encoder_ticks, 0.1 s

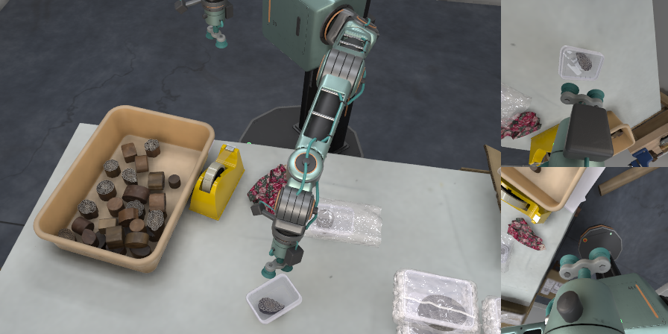R joints 152 -15 59 72 63 -71 -3, 449 90 325, 0 0 -100, 0 -100 0, 40. L joints 123 32 -12 47 5 -52 47, 662 649 134, 29 14 -95, 96 -9 28, 40. Torso joints 521. Camera 994 1013 1115, -36 -51 -78, -81 58 0
3773,1877,2721,2864,2762,1242,2018,40,3445,2415,1906,2582,2104,1457,2579,40,521

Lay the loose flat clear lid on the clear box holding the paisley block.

3773,1877,2721,2863,2762,1242,2018,40,3513,2401,1881,2657,2119,1470,2570,40,521
